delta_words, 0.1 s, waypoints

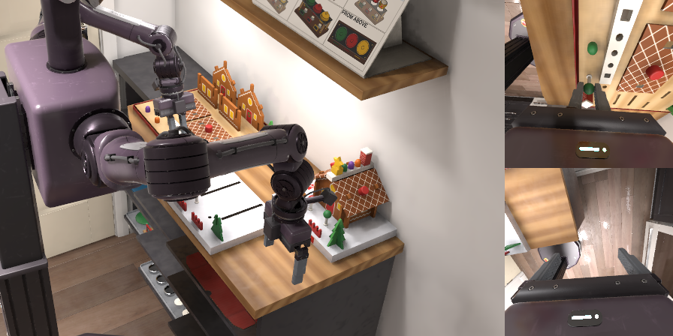R 121 977 1015, 0 100 0, 45 0 -89, 110. L -147 1113 1650, 18 94 -29, 85 0 52, 20. Base. Camera 1169, 3 59 80, 100 -6 0

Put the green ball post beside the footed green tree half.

R right 0 tipaway 0 L right 0 tipaway 0 close 20 B500500500
